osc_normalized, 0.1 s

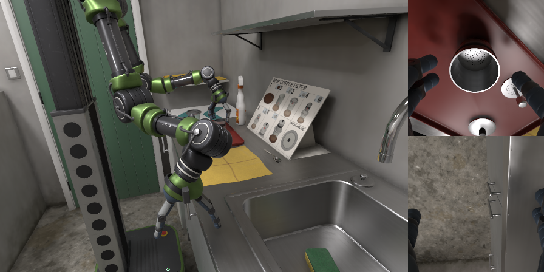R 234 -618 34, 0 0 -100, 100 0 0, 126, tips 0 -75 146, 12 74 147, -12 74 147. L 539 82 76, 0 0 -100, 54 -84 0, 85, tips 0 51 145, 12 -51 147, -12 -51 147. Base. Camera 189 -1086 453, 20 91 -36, 97 -24 -6

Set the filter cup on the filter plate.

[0.000, 0.000, 0.000, 0.000, 0.000, 0.000, -1.00, 0.000, 0.000, 0.000, 0.000, 0.000, 0.000, 0.000, 0.000, 0.000, 0.000, 0.000, -0.039, 0.000, 0.000, 0.000, -0.19, 0.000, -0.008, 0.000, 0.000, 0.007, 0.000, 0.000, 0.007, 0.000, 0.000, 0.000, 0.000]
